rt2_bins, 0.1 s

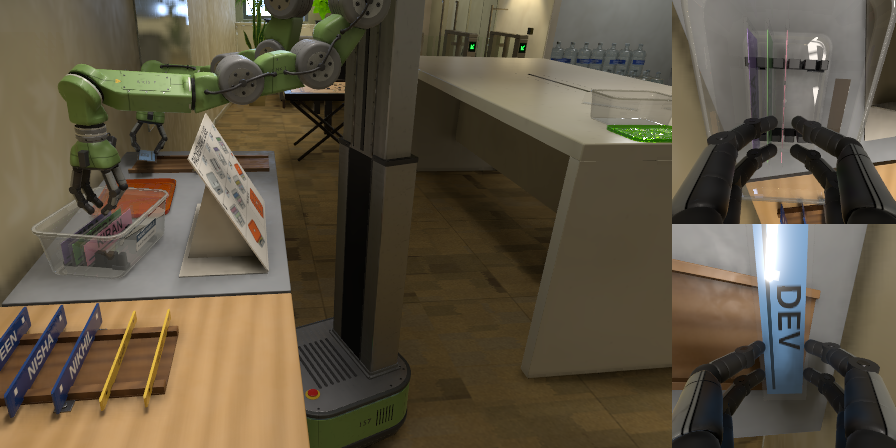R 464 -569 908, 21 9 -97, 97 -17 19, 42, tips 18 -28 147, 18 31 146, -18 30 147, -18 -31 147. L 659 102 977, 2 -1 -100, -85 53 -2, 15, tips 19 16 147, 18 -15 147, -18 -15 147, -18 15 147. Base. Camera 694 1243 1410, -44 -80 -41, -88 47 3

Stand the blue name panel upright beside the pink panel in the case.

0 130 136 131 132 113 136 199 128 128 128 128 128 128 128 128 128 128 128 128 123 113 135 129 129 141 219 128 128 128 128 128 128 128 128 128 128 128 128 128 128 128
